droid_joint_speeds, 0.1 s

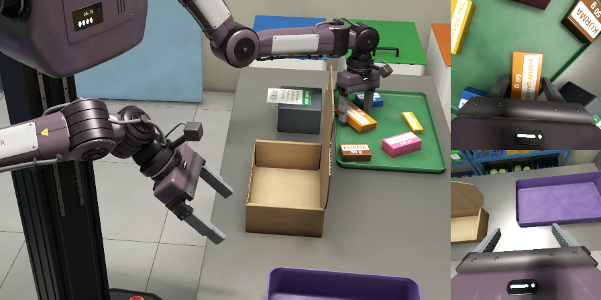R joints 26 49 -42 123 -47 -42 80, 491 -78 229, 59 39 -71, 55 -83 0, 110. L joints 18 22 67 58 -14 -90 -73, 334 647 27, 10 -14 -99, -32 -94 10, 71. Torso joints 890. Base. Camera 1061 -741 944, -54 63 -56, 76 65 0

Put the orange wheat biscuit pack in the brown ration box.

[0.00, 0.00, 0.00, 0.00, 0.00, 0.00, 0.00, 0.00, 0.00, 0.00, 0.00, 0.00, 0.00, 0.00, 0.00, 0.54, 0.000, 0.000, 0.000, 0.00]
